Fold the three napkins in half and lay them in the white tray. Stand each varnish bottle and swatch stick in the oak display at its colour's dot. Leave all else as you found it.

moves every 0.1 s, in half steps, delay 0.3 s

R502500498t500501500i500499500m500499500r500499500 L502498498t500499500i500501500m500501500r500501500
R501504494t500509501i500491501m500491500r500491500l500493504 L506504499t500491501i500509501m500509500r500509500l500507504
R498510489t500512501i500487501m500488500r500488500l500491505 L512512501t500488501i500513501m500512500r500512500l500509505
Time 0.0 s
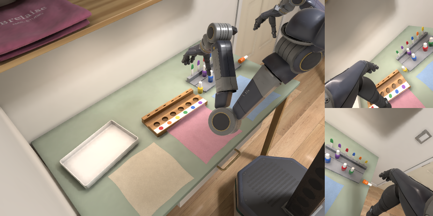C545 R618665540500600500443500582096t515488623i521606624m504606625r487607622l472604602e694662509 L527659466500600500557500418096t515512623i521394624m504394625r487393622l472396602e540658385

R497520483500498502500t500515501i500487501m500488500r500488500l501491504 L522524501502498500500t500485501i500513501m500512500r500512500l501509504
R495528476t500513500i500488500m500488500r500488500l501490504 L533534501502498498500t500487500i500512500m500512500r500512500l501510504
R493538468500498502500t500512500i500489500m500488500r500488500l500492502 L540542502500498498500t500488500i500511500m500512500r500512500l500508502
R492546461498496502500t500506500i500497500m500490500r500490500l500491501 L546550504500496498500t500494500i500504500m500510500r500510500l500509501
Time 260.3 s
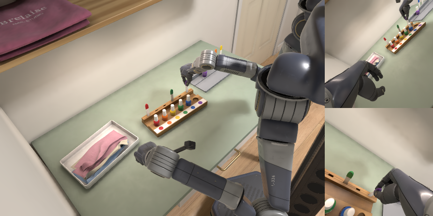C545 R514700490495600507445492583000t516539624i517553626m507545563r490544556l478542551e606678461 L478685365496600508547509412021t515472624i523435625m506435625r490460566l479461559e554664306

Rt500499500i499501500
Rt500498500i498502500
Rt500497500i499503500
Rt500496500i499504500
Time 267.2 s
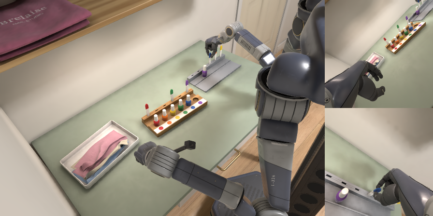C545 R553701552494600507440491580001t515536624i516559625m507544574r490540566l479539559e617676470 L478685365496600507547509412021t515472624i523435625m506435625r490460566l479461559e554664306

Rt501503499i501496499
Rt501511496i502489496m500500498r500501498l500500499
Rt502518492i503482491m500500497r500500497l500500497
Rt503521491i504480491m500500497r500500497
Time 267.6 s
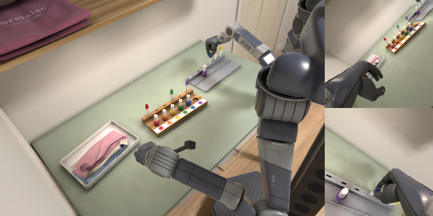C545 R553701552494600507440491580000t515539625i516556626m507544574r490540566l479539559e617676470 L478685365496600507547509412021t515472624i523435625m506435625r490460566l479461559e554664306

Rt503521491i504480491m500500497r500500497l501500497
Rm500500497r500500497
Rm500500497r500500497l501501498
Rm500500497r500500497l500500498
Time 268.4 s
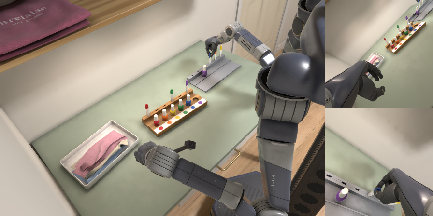C545 R553701552494600507440491580000t515540624i516554625m507544567r490540559l479540554e617676470 L478685365496600507547509412021t515472624i523435625m506435625r490460566l479461559e554664306

R497462495
R490454490500502500500m500501498r499501499l500501499
R476462479
R457480462500504498500
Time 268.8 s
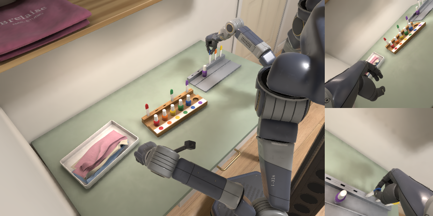C545 R553695552494600507440491580000t515540624i516554625m507544564r490541557l478541552e617675471 L478685365496600507547509412021t515472624i523435625m506435625r490460566l479461559e554664306

R445494451500506498500r500502499
R439500448500506500500
R439498450500506500500
R441498451500506498500e478494508
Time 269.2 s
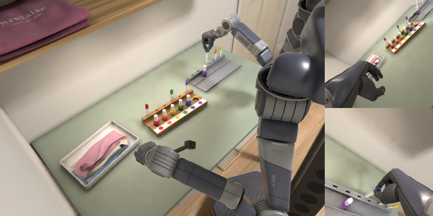C545 R545689545495600507442491581000t515540624i516554625m507545563r490542556l478541551e614674473 L478685365496600507547509412021t515472624i523435625m506435625r490460566l479461559e554664306

R444498447500504500500e480494506
R449498440500504500500
R454498435
R459498434
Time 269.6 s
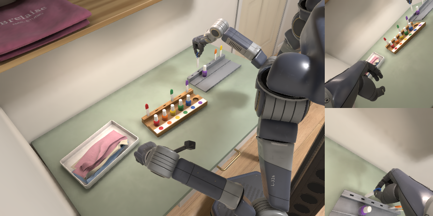C545 R532688534496600508446491584000t515540624i516554625m507545563r490543556l478541551e609674473 L478685365496600507547509412021t515472624i523435625m506435625r490460566l479461559e554664306

R461498434
R461498432
R459498432
R459498434
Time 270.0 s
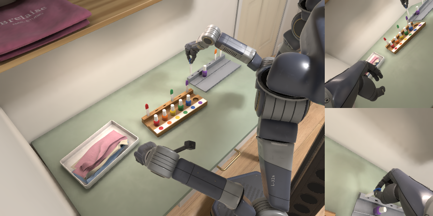C545 R521688520497600508447491585000t515540624i516554625m507545563r490543556l478541551e605674471 L478685365496600507547509412021t515472624i523435625m506435625r490460566l479461559e554664306

R461498434
R461496434e469488504
R465496435
R474500439
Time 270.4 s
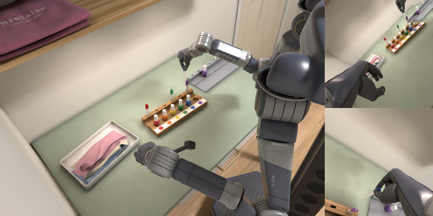C545 R512688505497600508447491585000t515540624i516554625m507545563r490543556l478541551e600673470 L478685365496600507547509412021t515472624i523435625m506435625r490460566l479461559e554664306

R485500446
R495500454
R502504464
R503510474
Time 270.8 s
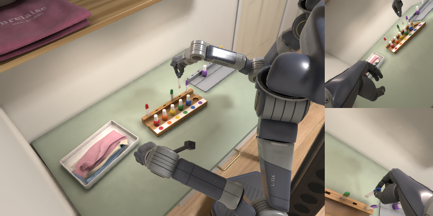C545 R505688491497600508447491585000t515540624i516554625m507545563r490543556l478541551e593671469 L478685365496600507547509412021t515472624i523435625m506435625r490460566l479461559e554664306

R503512484
R503514495
R502514498
R502510500
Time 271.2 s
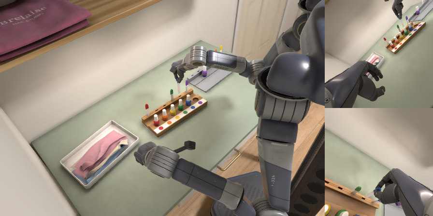C545 R505689484496600508447491585000t515540624i516554625m507545563r490543556l478541551e592672467 L478685365496600508547509412021t515472624i523435625m506435625r490460566l479461559e554664306

R504506501
hold
hold
hold
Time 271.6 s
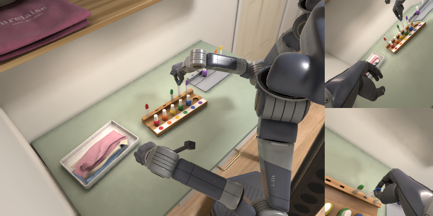C545 R505692483497600508447491584000t515540624i516554625m507545563r490543556l478541551e593673466 L478685365496600508547509412021t515472624i523435625m506435625r490460566l479461559e554664306

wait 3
R503500503
hold
hold
R502498500
hold
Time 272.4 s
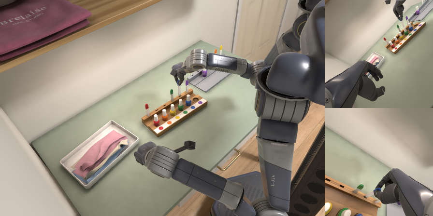C545 R505692483497600508447491585000t515540624i516554625m507545563r490543556l478541551e594673466 L478685365496600508547509412021t515472624i523435625m506435625r490460566l479461559e554664306

R502500498
R502502498
R502504498
R502504500
R502504500
R502504500
R504506501
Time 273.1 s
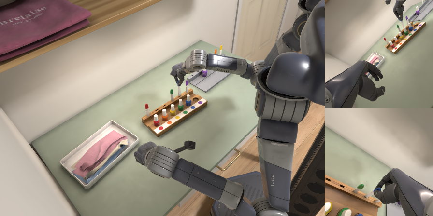C545 R505693483497600508447491585000t515540624i516554625m507545563r490543556l478541551e594673466 L478685365496600508547509412021t515472624i523435625m506435625r490460566l479461559e554664306

R504506501
hold
hold
hold
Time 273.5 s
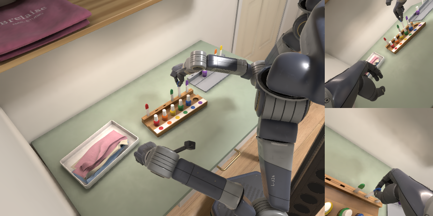C545 R505694483496600508447491585000t515540624i516554625m507545563r490543556l478541551e594673465 L478685365496600508547509412021t515472624i523435625m506435625r490460566l479461559e554664306

R502500500
R502504500
R502506500
R502508500
R502510500
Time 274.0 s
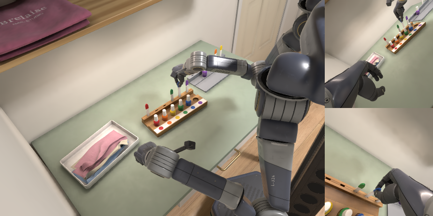C545 R505695483497600508447491585000t515540624i516554625m507545563r490543556l478541551e595673465 L478685365496600508547509412021t515472624i523435625m506435625r490460566l479461559e554664306

R504512501
R504512501
R502510500
R502506500
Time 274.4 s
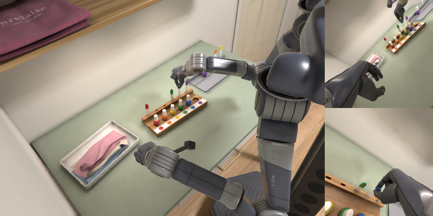C545 R505697483497600508447491584000t515540624i516554625m507545563r490543556l478541551e595674465 L478685365496600508547509412021t515472624i523435625m506435625r490460566l479461559e554664306

R502504498
hold
hold
hold
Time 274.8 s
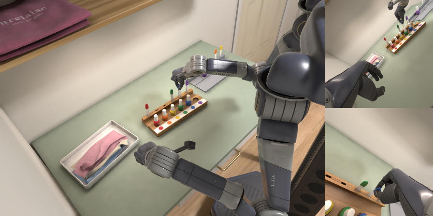C545 R505699483497600508447491585000t515540624i516554625m507545563r490543556l478541551e596674464 L478685365496600508547509412021t515472624i523435625m506435625r490460566l479461559e554664306

Rt503515494i503484493
Rt501505498i501495498
Rt500499500i500501500
Rt500498500i500502500
Rt500497500i499503500
Rt500496500i499504500
Rt500491500i499509500m500499505r500498504l500500503
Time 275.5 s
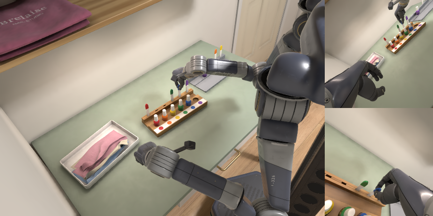C545 R505699483497600508447491585000t515539624i516555625m507545563r490543556l478541551e596674464 L478685365496600508547509412021t515472624i523435625m506435625r490460566l479461559e554664306

Rm500499504l500499503
Rm500499507r500498507l501498506
Rm500500504r500500504l500499503
Rm499501504r500500504l500500503
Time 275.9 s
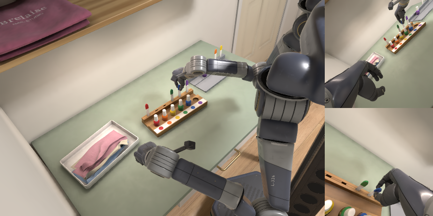C545 R505700483497600508447492585004t515534624i516561625m507545564r490543557l478541552e596674464 L478685365496600508547509412021t515472624i523435625m506435625r490460566l479461559e554664306

R502494500m499500502l500500502
R502490500m500500502r500500502
R502484500m500500502r500500502l501500501
R502480500m500500502l501500501
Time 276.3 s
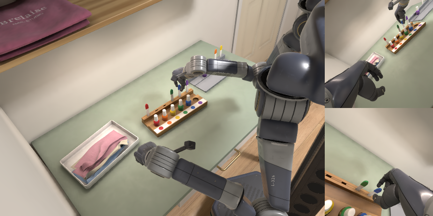C545 R505700483497600508447491585012t515529624i515566625m507544570r490541563l478540557e596674464 L478685365496600508547509412021t515472624i523435625m506435625r490460566l479461559e554664306

R502474500m500500502r500499501
R502472500
R502474500m500500501
R504478501
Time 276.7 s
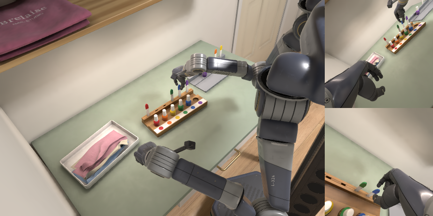C545 R505697483496600508447491585012t515528624i515566625m506544573r490541566l479540559e595674465 L478685365496600508547509412021t515472624i523435625m506435625r490460566l479461559e554664306

R504482501
R502488500
hold
R502498500
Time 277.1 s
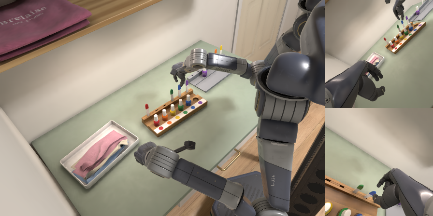C545 R505691483496600508447491585012t515528624i515566625m506544574r490540566l479540559e593673466 L478685365496600508547509412021t515472624i523435625m506435625r490460566l479461559e554664306

hold
hold
R510498510e506500509
R518498520
R526498532
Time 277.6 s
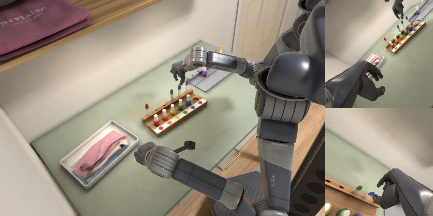C545 R505690483497600508447491585012t515528624i515566625m506544574r490540566l479540559e593672466 L478685365496600508547509412021t515472624i523435625m506435625r490460566l479461559e554664306

R534496542498498502500
R542494554
R548496561500498500500
R550496564
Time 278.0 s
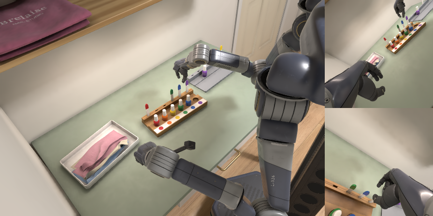C545 R509689488496600508447492584012t515528624i515566625m506544574r490540566l479540559e596673467 L478685365496600508547509412021t515472624i523435625m506435625r490460566l479461559e554664306

R550496564500498500500
R550496562
R550494562502498502500
R550494564
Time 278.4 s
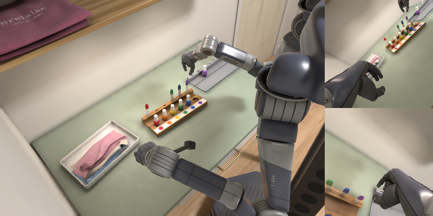C545 R519688502496600507446492584012t515528624i515566625m506544574r490540566l479540559e603676466 L478685365496600508547509412021t515472624i523435625m506435625r490460566l479461559e554664306

R550496564500498500500
R550498564
R550498564500498500500e518498510
R550500564e518496512
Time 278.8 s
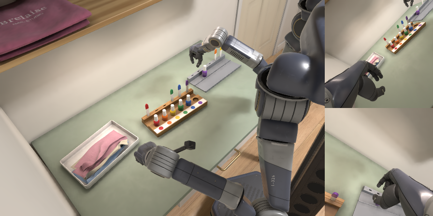C545 R529687516495600507444491583012t515528624i515566625m506544574r490540566l479540559e609677465 L478685365496600508547509412021t515472624i523435625m506435625r490460566l479461559e554664306

R550502562500498500500e514496511
R550502564e512496513
R548500563502498500500e511496517
R548502561
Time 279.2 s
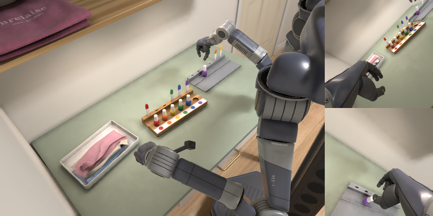C545 R540688530495600507443492582012t515528624i515566625m506544574r490540566l479540559e613677466 L478685365496600507547509412021t515472624i523435625m506435625r490460566l479461559e554664306

R550502562500498502500
R550500564
R550504562500498500500
R547514557
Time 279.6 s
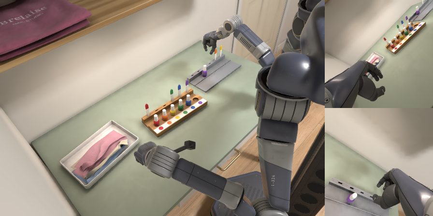C545 R550688544495600507442491581012t515528624i515566625m506544574r490540566l479540559e615676470 L478685365496600508547509412021t515472624i523435625m506435625r490460566l479461559e554664306

R541526550
R524540530
R510548510
R502542498
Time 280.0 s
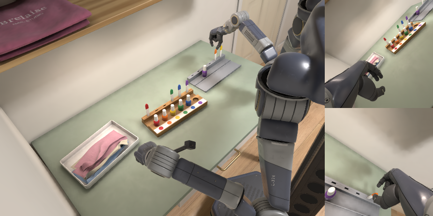C545 R560691558495600506441492580012t515528624i515566625m506544574r490540566l479540559e617674475 L478685365496600507547509412021t515472624i523435625m506435625r490460566l479461559e554664306

R500528498
R500514498
hold
hold
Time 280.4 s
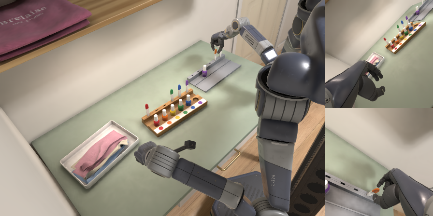C545 R562700560495600506441492580012t515528624i515566625m506544574r490540566l479540559e618674473 L478685365496600507547509412021t515472624i523435625m506435625r490460566l479461559e554664306

hold
hold
hold
R500498498
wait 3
Rt500504500i500495500
hold
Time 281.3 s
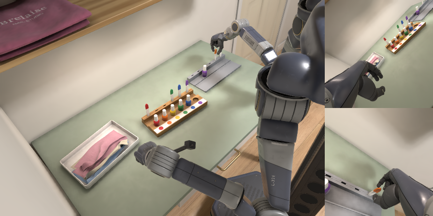C545 R562701560495600507441492580012t515528624i515566625m506544574r490540566l479540559e618675473 L478685365496600507547509412021t515472624i523435625m506435625r490460566l479461559e554664306

Ri500495500
Rt500503500i500495500
Rt500503500i500495500
Rt500503500i501495500
Rt500503500i501494500
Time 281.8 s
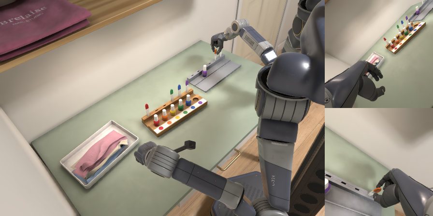C545 R562701560495600507441492580005t515532624i515561626m506544574r490540566l479540559e618675473 L478685365496600507547509412021t515472624i523435625m506435625r490460566l479461559e554664306

Rt500503500i501495500
Rt500504500i500495499
Rt500502499i500495498
Rt501510496i502488495m500500498r500500498l500500499
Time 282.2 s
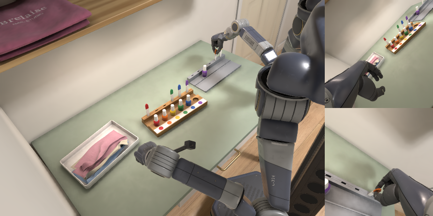C545 R562701560495600507441492580000t515536624i516555626m506544574r490540566l479540559e618675473 L478685365496600507547509412021t515472624i523435625m506435625r490460566l479461559e554664306

Rt502518493i503481492m500500497r500500497l500500497
Rt502520492i504479491m500500497r500500497
Rm500500497r500500497l501501498
Ri502479490m500500497r500500497l501501498
Rt503519492m500500497r500500497l501501498
